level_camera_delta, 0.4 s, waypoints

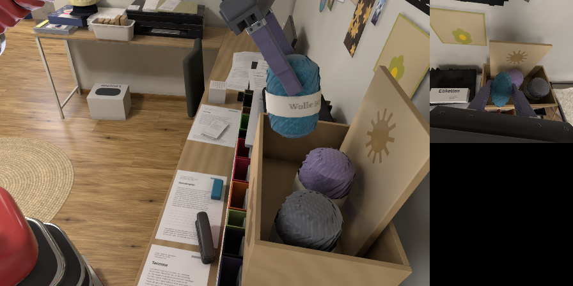R 150 213 440, 63 75 -20, -29 -1 -96, 52. Camera 781, 5 64 77, 100 -7 0

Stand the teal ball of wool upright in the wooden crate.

R516569494505504514496
